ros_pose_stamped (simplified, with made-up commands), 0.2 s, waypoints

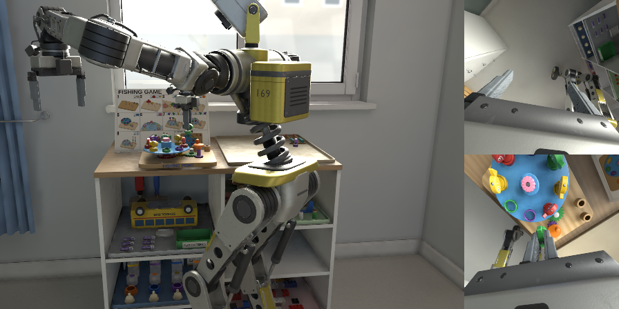R 422 -110 912, 0 0 -100, 35 -94 0, 11. L 310 465 1060, 0 0 -100, 0 -100 0, 110. Base. Camera -706 1015 1197, 61 -76 -24, -78 -63 1
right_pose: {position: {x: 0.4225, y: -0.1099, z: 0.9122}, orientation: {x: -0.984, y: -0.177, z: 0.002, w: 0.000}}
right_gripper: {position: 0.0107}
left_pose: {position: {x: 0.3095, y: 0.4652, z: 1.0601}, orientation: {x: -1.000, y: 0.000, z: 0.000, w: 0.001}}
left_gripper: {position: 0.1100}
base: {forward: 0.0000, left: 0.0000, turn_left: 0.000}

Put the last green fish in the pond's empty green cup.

right_pose: {position: {x: 0.4420, y: -0.0608, z: 0.9093}, orientation: {x: -0.951, y: -0.310, z: -0.002, w: 0.002}}
right_gripper: {position: 0.0000}
left_pose: {position: {x: 0.3095, y: 0.4651, z: 1.0601}, orientation: {x: -1.000, y: 0.000, z: 0.000, w: 0.000}}
base: {forward: -0.0003, left: -0.0001, turn_left: 0.000}
